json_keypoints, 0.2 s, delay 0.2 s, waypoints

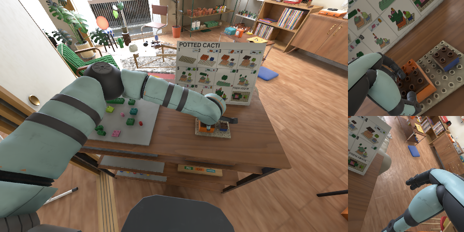R 448 -369 377, -8 4 -100, 90 -42 -8, 81, tips 13 -10 103, 18 89 104, 3 90 105. L 476 -97 48, -11 -13 -99, -99 -1 11, 17, tips 13 -18 91, 14 -58 92, 5 -38 53. Base. Head 7 43. Camera 149 8 497, 62 9 -78, 12 -99 -2
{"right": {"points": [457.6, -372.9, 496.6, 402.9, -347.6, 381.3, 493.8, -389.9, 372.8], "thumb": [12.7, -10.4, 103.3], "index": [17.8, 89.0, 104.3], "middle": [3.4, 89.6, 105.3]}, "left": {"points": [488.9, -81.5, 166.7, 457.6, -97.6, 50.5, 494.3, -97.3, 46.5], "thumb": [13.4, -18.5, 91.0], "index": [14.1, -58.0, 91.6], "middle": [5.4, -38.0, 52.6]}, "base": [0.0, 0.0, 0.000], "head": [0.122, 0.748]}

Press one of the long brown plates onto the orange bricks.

{"right": {"points": [457.1, -372.2, 496.9, 402.7, -347.5, 381.3, 494.0, -388.9, 373.3], "thumb": [12.6, -10.3, 103.3]}, "left": {"points": [488.2, -83.0, 166.1, 457.7, -98.8, 49.7, 492.9, -98.5, 45.8], "thumb": [13.7, -18.6, 90.9], "index": [14.1, -57.2, 91.3], "middle": [5.4, -37.5, 53.3]}, "base": [0.1, -0.9, 0.001], "head": [0.123, 0.748]}
